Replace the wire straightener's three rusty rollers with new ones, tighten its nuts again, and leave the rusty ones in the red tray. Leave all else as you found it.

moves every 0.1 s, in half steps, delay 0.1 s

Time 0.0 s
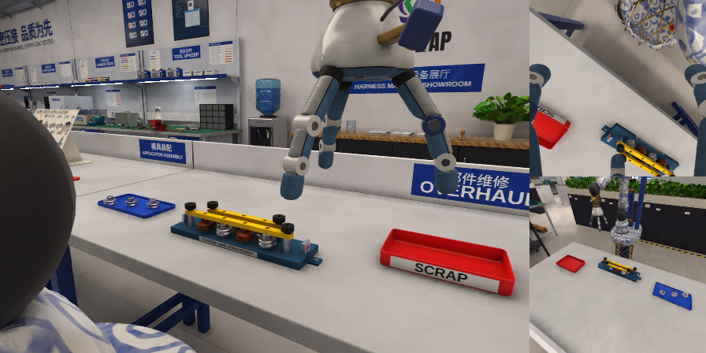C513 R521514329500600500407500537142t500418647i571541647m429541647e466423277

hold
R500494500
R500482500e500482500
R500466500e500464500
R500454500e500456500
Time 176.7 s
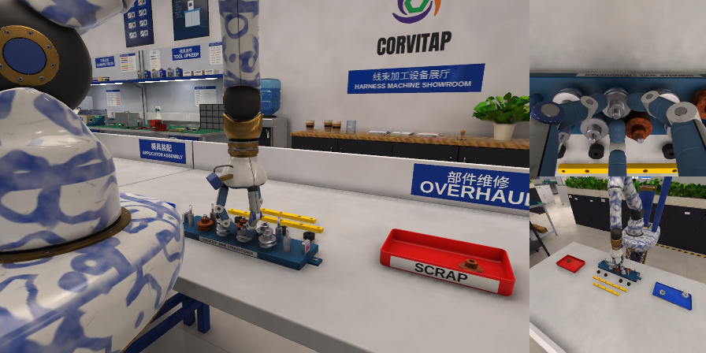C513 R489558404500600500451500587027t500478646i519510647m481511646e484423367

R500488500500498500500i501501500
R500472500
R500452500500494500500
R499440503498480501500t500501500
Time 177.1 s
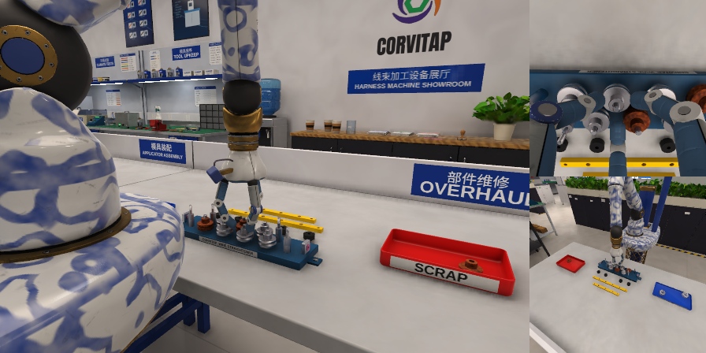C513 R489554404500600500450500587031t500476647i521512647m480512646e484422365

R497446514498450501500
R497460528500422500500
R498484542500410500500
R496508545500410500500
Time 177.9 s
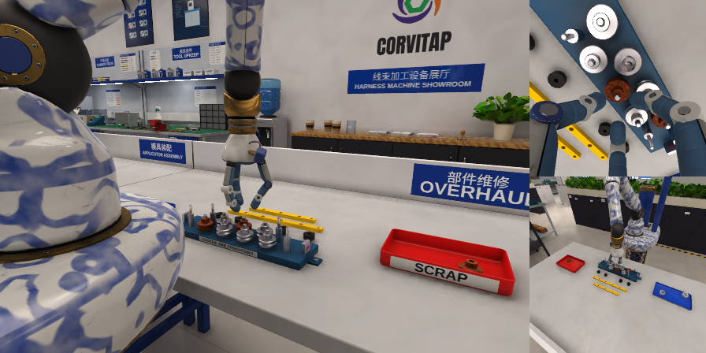C513 R488549415500600500400500505030t500477647i520512647m480512646e490425361

hold
R499500498
R499504498
R500520500
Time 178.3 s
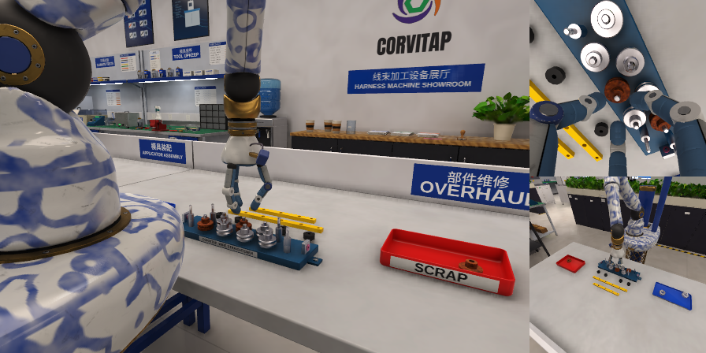C513 R488550415500600500400500502030t500477647i520512647m480512646e491426361

R500536500
R500540500
R502534499e512520516
R499520498e510514508
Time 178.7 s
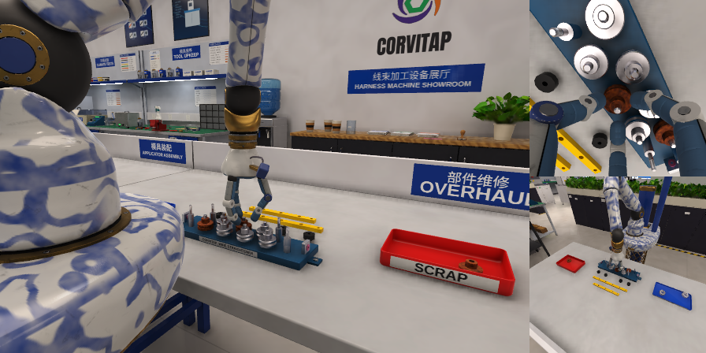C513 R488557415500600500400500502030t500477647i520512647m480512646e493429365

hold
R500500500
hold
Rt500503500i497498500m502499500
R500500500500498500500t500505500i495497500m504498500
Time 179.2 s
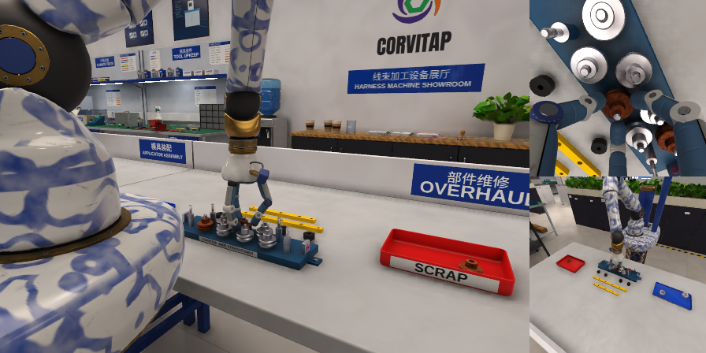C513 R488559415500600500400500502030t500477647i520512647m480512646e494431366

R500500500500496500500t500503500
Rt500501500i498499500m500499500
R500500500500502500500t500506497i492496496m507496497
Rt500508497i490494495m509495496
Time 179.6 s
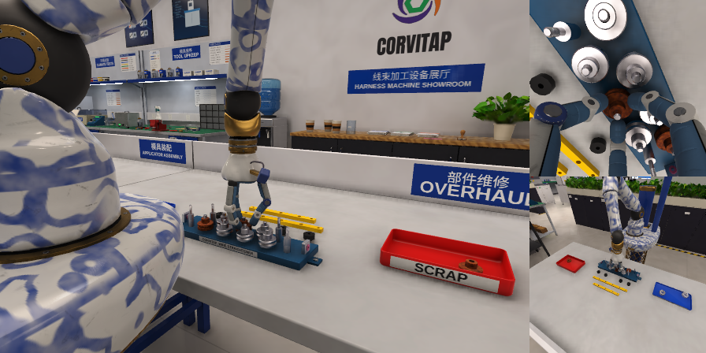C513 R488558415500600500400500501025t500480647i518510647m482511647e494431366

R500502500500498500500t500508497i490494495m509495496
R500502500500500500500t500507497i489494495m510495495
Rt500508497i488494494m511494495
Rt500509496i487493493m512493494
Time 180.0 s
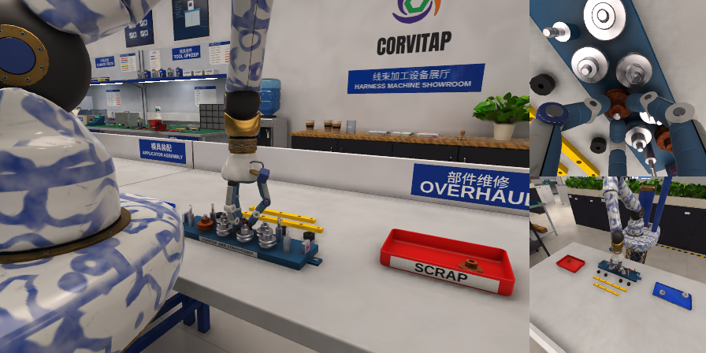C513 R488558415500600500400500501021t500483646i516509646m483510646e494431366

R500502500500498500500i486492493m513493494
R500500500t500510495i485492492m514492493
R500498500500502500500t500511495i484491491m515491492
R500490500t500512494i483490490m516491491
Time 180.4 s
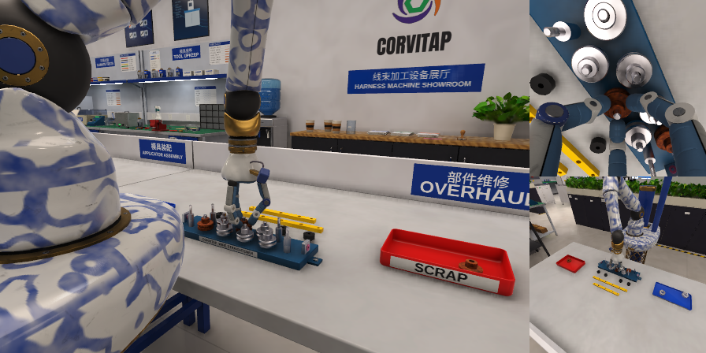C513 R488558415500600500400500501021t500483646i516509646m483510646e494431366

R500480500t500510495i485492492m514492492
R500470500
R500464500
R500462500t500511495i485491492m515492492
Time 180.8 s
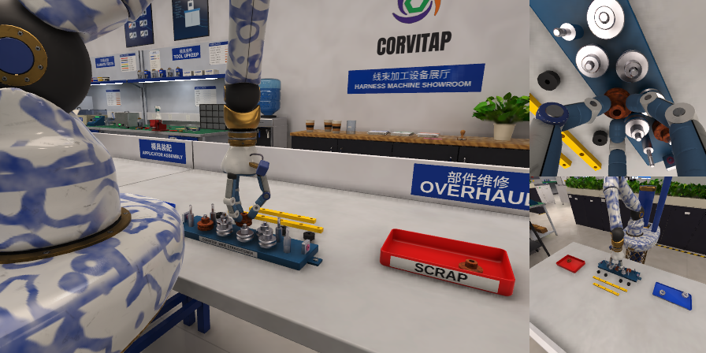C513 R488554415500600500400500502021t500483646i516509646m483509646e493428364

R502462499t500510495
R510462496
R523462495t500512495i484491491m516491492
R546468487t500514493i482489489m518490490
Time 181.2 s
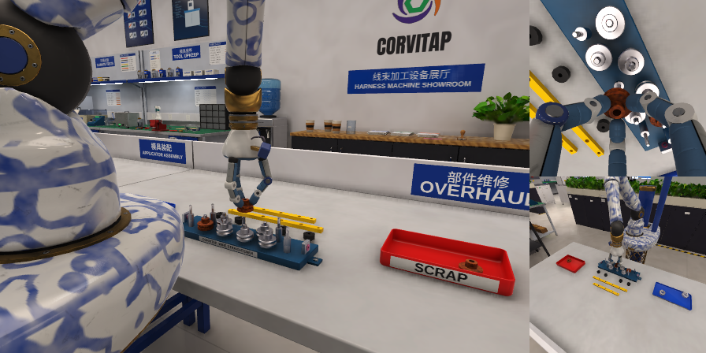C513 R489545414500600500400500502021t500483646i516509646m483510646e491424359

R571476481t500515493i480488488m520489489
R595484475m520489488
R609490471
R614496467
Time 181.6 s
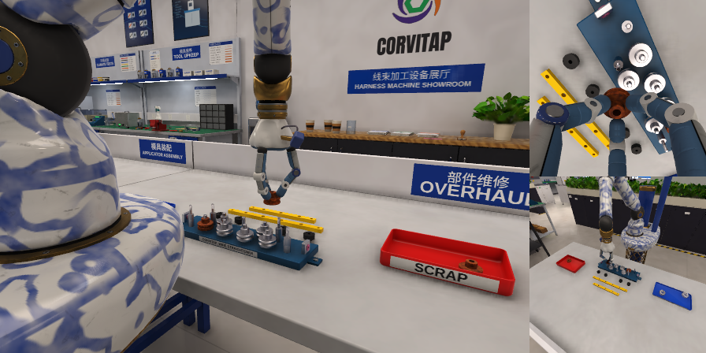C513 R506541410500600500400500502021t500483646i516509646m483509646e494424351

R614498467
R614500467
R617500468
R617500468e542542473
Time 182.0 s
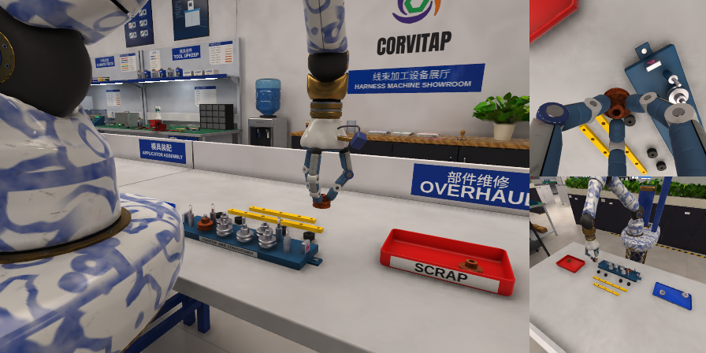C513 R531540403499600500400499502021t500483646i516509646m482509646e503430343

R615500469
R614500470
R614500470
R615506469
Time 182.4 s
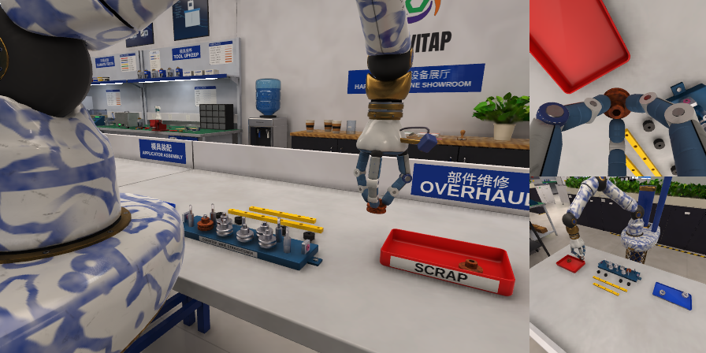C513 R557540397499600500400499502021t500483646i516509646m482509646e512440338

R611516470
R594530476
R574540482
R547546489
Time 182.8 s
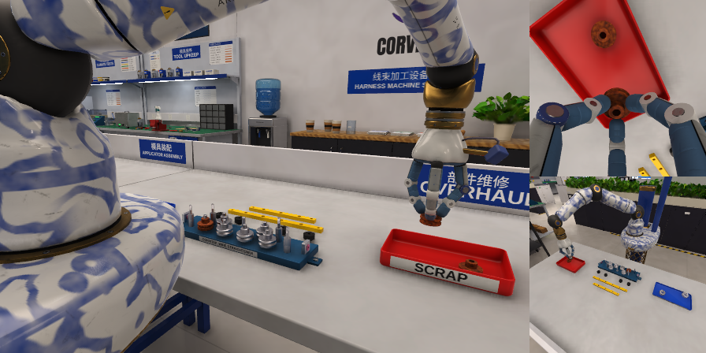C513 R579545390499600500400499502021t500483646i516509646m482509646e520454340

R524542497
R508526502
hold
hold
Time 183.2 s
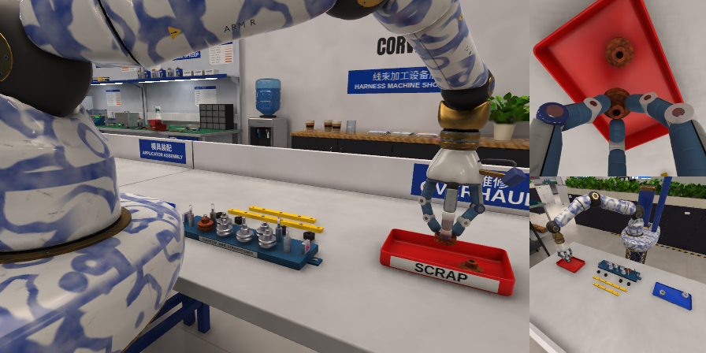C513 R584552389499600500400499502021t500483646i516509646m482509646e523463342

hold
R500498500
R500500500
R500512500
R500524500
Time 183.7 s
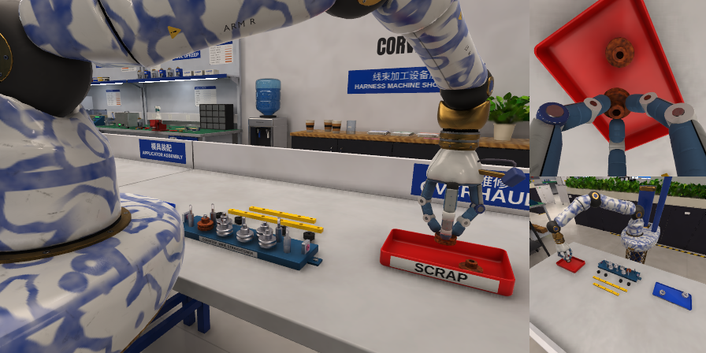C513 R584552389500600500400500502021t500483646i516509646m482509646e523463342

R500534500
R500536500
R500530500
R500520500
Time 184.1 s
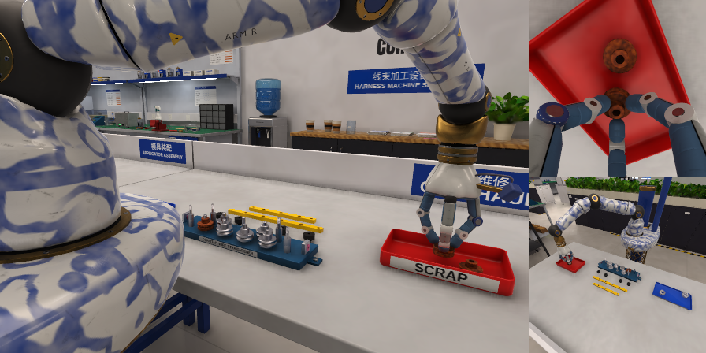C513 R584559389500600500400500502021t500483646i516509646m482509646e524467343

hold
hold
hold
R500500500500498500500
